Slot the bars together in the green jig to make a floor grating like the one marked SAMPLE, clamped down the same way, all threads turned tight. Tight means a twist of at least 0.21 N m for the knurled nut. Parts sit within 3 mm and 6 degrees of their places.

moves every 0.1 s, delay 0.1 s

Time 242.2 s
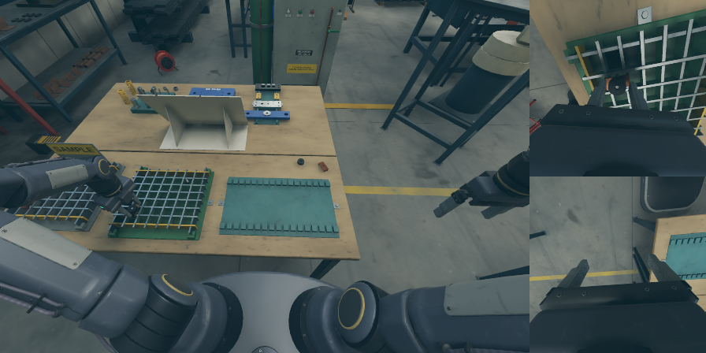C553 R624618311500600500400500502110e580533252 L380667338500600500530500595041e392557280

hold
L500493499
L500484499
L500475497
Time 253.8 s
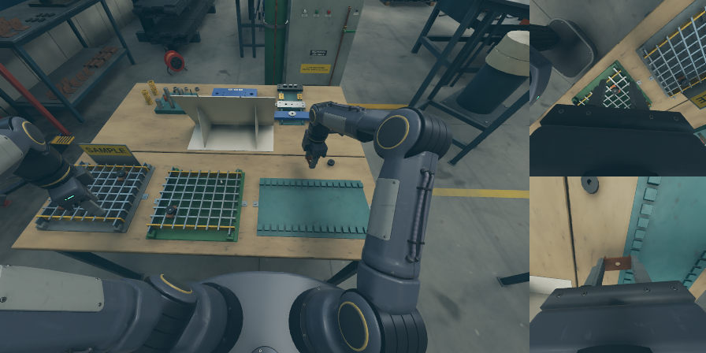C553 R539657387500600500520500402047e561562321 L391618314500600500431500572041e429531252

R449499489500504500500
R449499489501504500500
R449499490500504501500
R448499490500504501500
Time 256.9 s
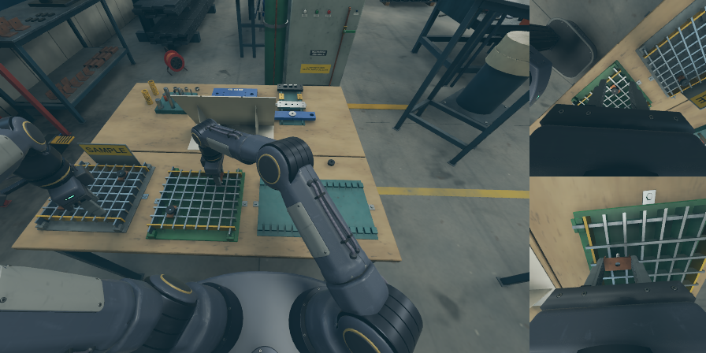C553 R455663370500600500498500400047e510579320 L391618314500600500431500572041e430531252

R502508499
R501508499
R501508499
R501508499
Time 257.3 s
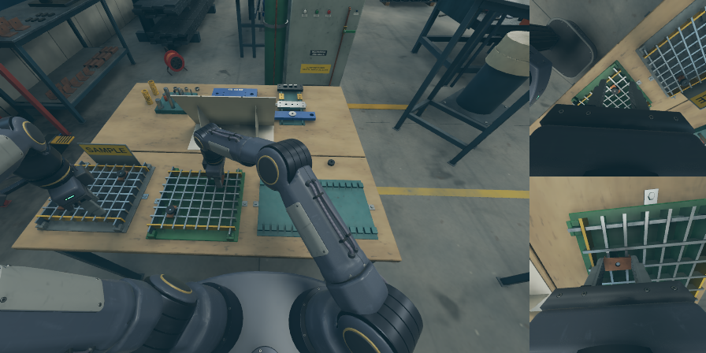C553 R455668370500600500498500400047e509581320 L391618314500600500431500572041e430531252

R501508499
R501505499
R501501499
hold
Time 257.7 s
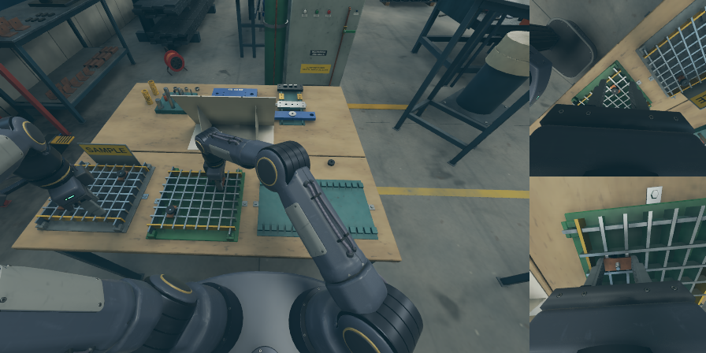C553 R455670370500600500498500400047e509582320 L391618314500600500431500572041e430531252

hold
R501500499500500500511
hold
hold
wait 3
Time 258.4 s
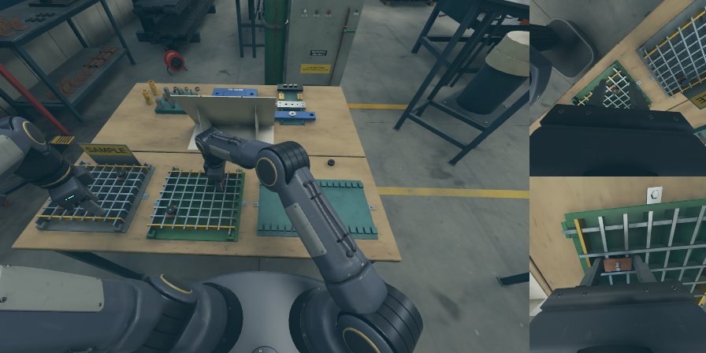C553 R456671370500600500497500400058e509583320 L391618314500600500431500572041e430531252

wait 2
R502486499
R507474501500499500489
R521473505500497500500
R537482509500496500500
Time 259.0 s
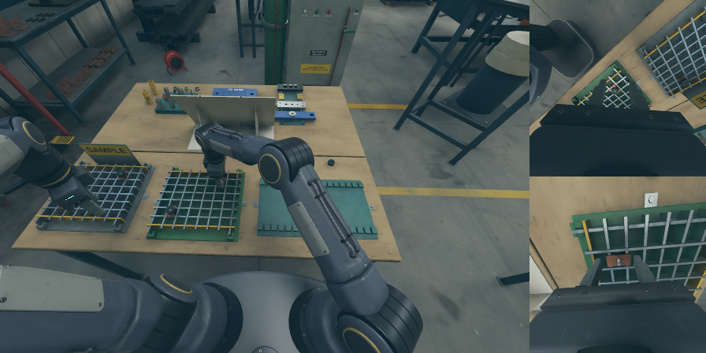C553 R459663371500600500500500400049e513577320 L391618314500600500431500572041e430531252

R548489513500494500500
R551496514500493500500
R552499514500493500500
R553499514500493500500
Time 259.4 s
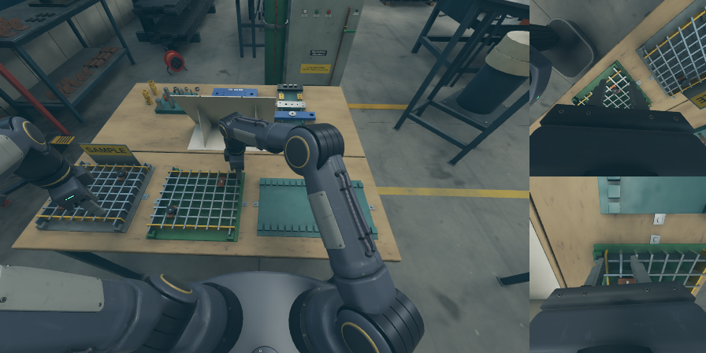C553 R477660377500600500508500400047e524571322 L391618314500600500431500572041e430531252

R552499513500493500500
R552499514500493499500
R552499514500493499500
R551500513500493500500
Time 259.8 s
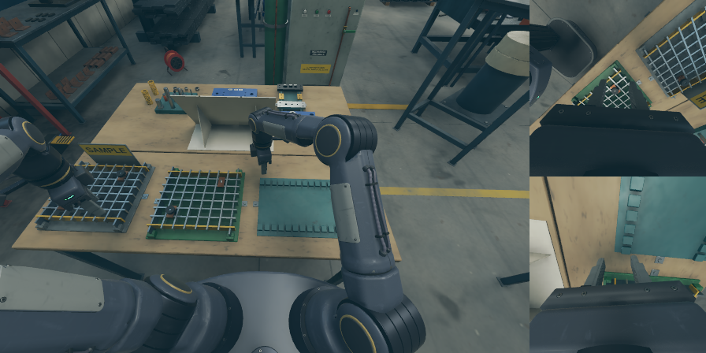C553 R500660383500600500519500402047e538568325 L391618314500600500431500572041e430531252

R551500513500493500500
R552499514501493500500
R553499514500493500500
R551499514500493500500
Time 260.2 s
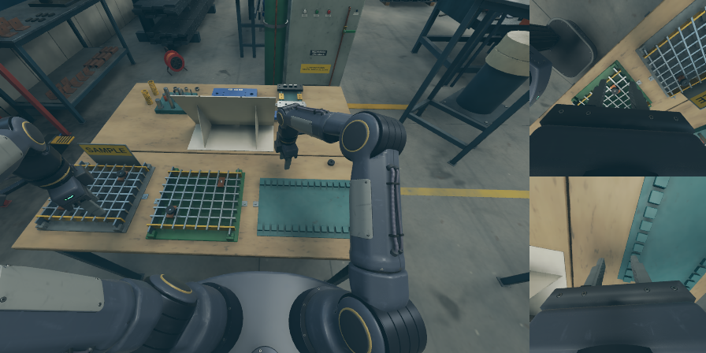C553 R522660390500600500529500404047e551568326 L391618314500600500431500572041e430531252

R551499514500493500500
R551499514500493500500
R551499514500493500500
R552500514501493500500
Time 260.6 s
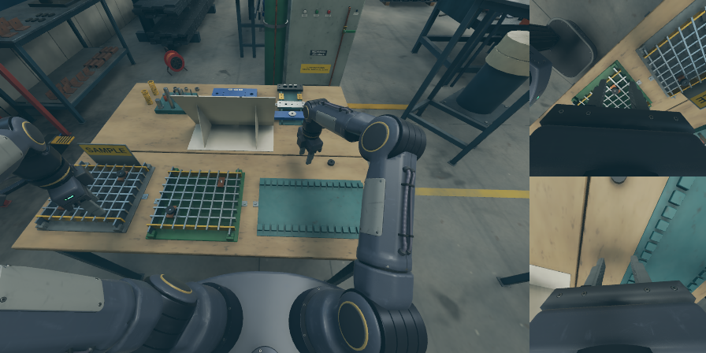C553 R544660396500600499539500408047e562571327 L391618314500600500431500572041e430531252

R552500513501493500500
R551501513500493500500
R547506513500494499500
R540512511500496499500
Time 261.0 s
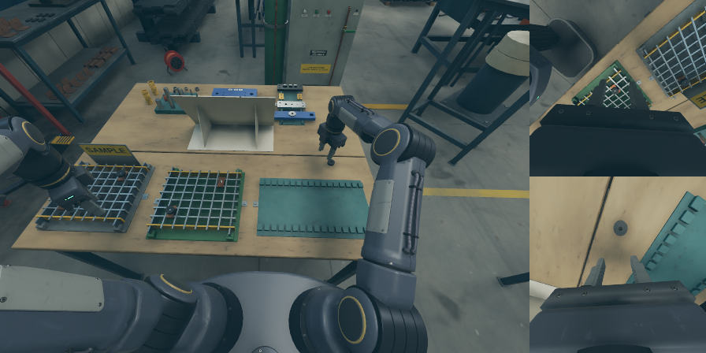C553 R568662404500600500549500413047e573580329 L391618314500600500431500572041e429531252

R525517506500498500500
R512519502
R503512500
hold
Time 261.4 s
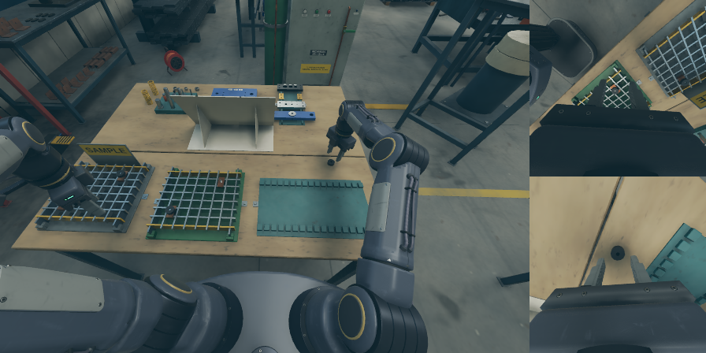C554 R574669406499600499551500414047e575587331 L391618314500600500431500572041e429531251

hold
R500499499
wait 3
R499499499
hold
hold
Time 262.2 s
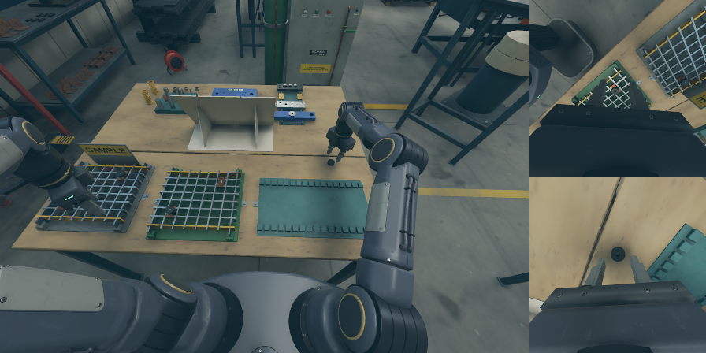C554 R574669406500600500551500414047e575587331 L391618314500600500431500572041e429531251

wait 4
R500511498
R500523498501500499500
R500525498
R500519499501500500460
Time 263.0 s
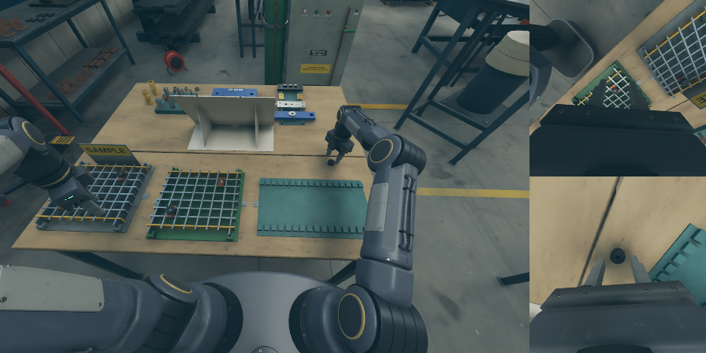C553 R574674405500600500551500414047e575589331 L391618314500600500431500572041e429531252

R500511499500500500460
R500504499500500500460
hold
R501499499500500500463
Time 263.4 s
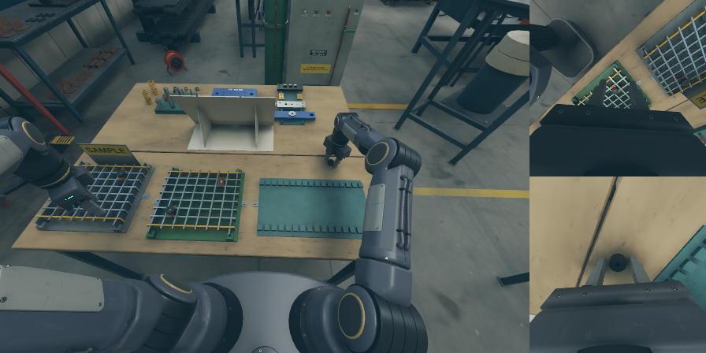C554 R574679405501600500551500414031e575592332 L391618314500600500431500572041e429531251

hold
hold
hold
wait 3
R500487499
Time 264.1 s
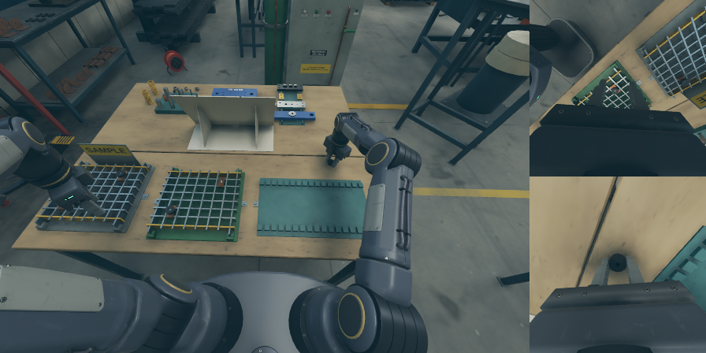C554 R574679405501600500551500414030e575592332 L391618314500600500431500572041e429531251

R500473499
R499460499500498500500
R497454498500495500500
R484459494500490500500
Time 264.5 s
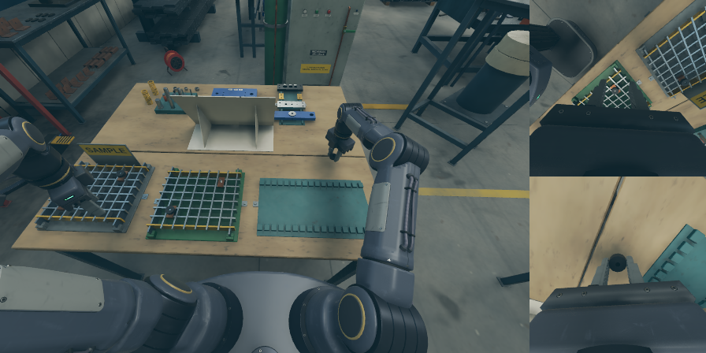C554 R574664405501600500554500416030e575584330 L391618314500600500431500572041e429531251

R469469490500486500500
R458483487500484500500
R453493485500484501500
R450498484500483501500
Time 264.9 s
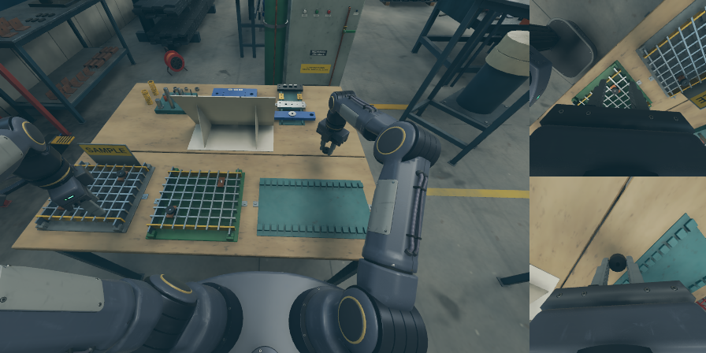C553 R557656400500600501571500430030e571573326 L391618314500600500431500572041e429531252

R449499485500483500500
R450499485500484500500
R449500484500484500500
R451499485500484500500
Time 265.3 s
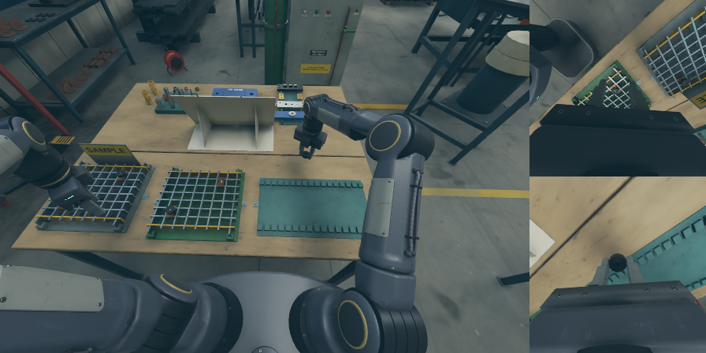C553 R538656395500600501585500447030e565570325 L391618314500600500431500572041e430531252

R449499484500483501500
R451499485500484500500
R450500484500483500500
R449499484500483500500
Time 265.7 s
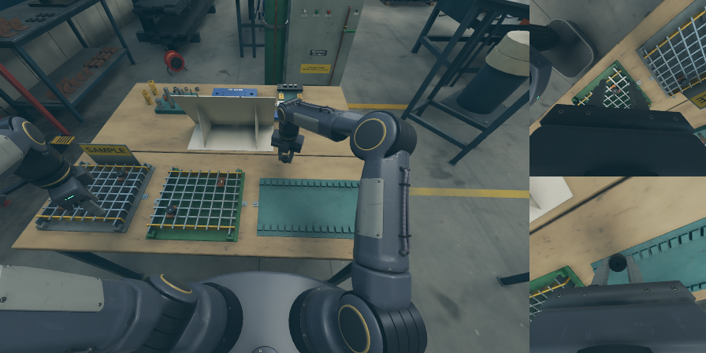C553 R514656387500600501596500473030e554568326 L391618314500600500431500572041e430531252

R450499484500484500500
R451499485500484501500
R451500485500484501500
R450499485500483500500
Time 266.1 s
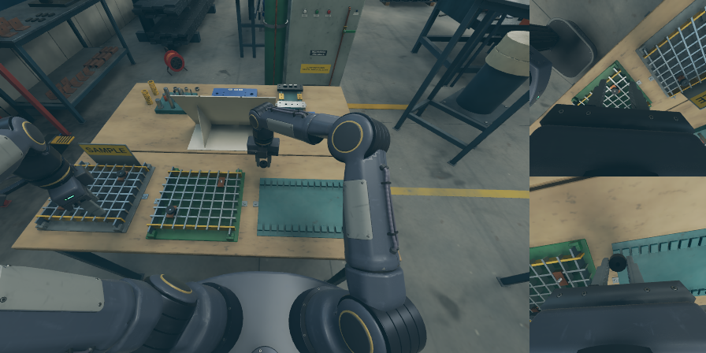C553 R495656382500600500600500494030e546569326 L391618314500600500431500572041e430531252

R451499485500483500500
R451499485500484501500
R451499484500484501500
R453500485501486500500
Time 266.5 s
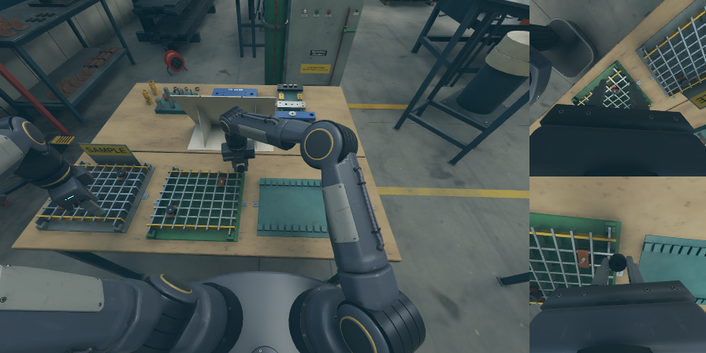C553 R473656375500600500598500519030e532574326 L391618314500600500431500572041e430531252

R459502487501489500500
R469505490500494500500
R479507493
R489504496
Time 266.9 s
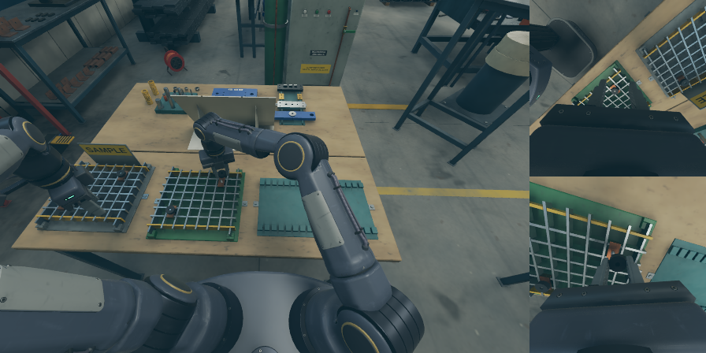C553 R457658370500600500595500532030e519579325 L391618314500600500431500572041e430531252

hold
hold
hold
hold
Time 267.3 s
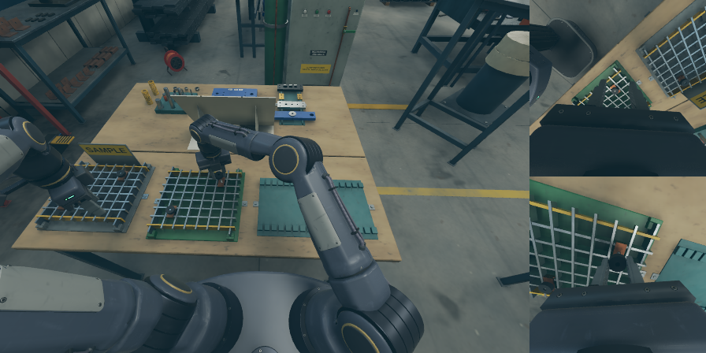C553 R455658370500600500595500532030e517581324 L391618314500600500431500572041e430531252

hold
R502499499
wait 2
R501499499500499500500
hold
